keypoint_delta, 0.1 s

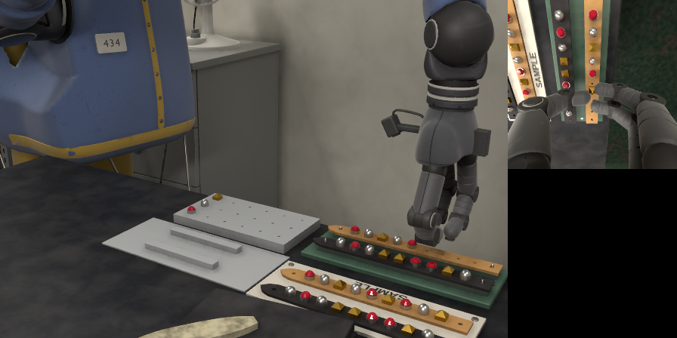R 240 353 751, 0 100 0, 59 0 81, 2, tips 0 -14 159, 15 13 161, -15 8 159. Base. Camera 396, 0 32 95, 100 0 0

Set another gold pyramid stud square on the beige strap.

R499502501503501503498501496t500503499i500496498m500501500 B500500500
